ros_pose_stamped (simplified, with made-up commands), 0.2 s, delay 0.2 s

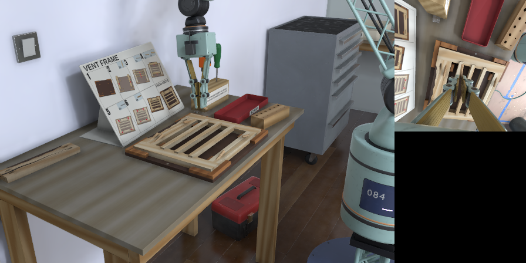R 270 -629 120, 15 17 -98, -15 98 14, 7. Camera 1458 133 627, -77 -50 -40, -54 84 -1
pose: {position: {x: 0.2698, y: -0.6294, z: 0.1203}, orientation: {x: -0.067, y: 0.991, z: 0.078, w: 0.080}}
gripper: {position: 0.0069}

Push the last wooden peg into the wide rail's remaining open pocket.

pose: {position: {x: 0.3448, y: -0.6852, z: 0.0929}, orientation: {x: -0.019, y: 0.999, z: 0.030, w: -0.040}}
gripper: {position: 0.0001}
